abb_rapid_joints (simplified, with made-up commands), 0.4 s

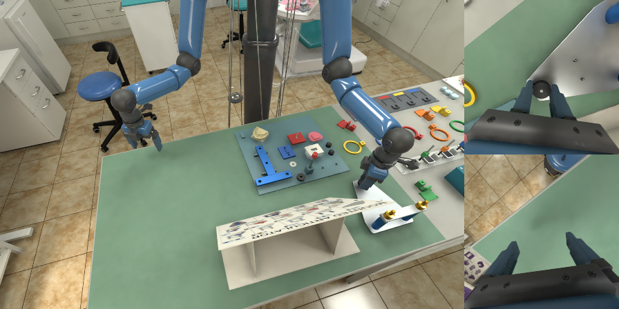R joints 24 15 88 0 -103 -24, 492 -397 87, 0 0 -100, 0 100 0, 94. L joints 27 23 67 0 -90 -133, 520 437 33, 0 0 -100, 96 -28 0, 35. Torso joints 789. Base. Camera 1016 54 761, -61 -13 -79, -15 99 -4
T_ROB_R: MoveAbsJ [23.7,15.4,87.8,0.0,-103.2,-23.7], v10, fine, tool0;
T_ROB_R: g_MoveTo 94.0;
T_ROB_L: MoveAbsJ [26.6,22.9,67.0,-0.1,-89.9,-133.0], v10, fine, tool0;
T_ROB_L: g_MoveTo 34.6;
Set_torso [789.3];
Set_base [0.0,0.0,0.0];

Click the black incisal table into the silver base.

T_ROB_R: MoveAbsJ [23.4,15.7,87.4,-0.2,-103.1,-23.4], v10, fine, tool0;
T_ROB_L: MoveAbsJ [26.7,23.8,63.4,0.0,-87.4,-133.0], v40, fine, tool0;
T_ROB_L: g_MoveTo 25.6;
Set_base [0.1,-0.1,0.0];
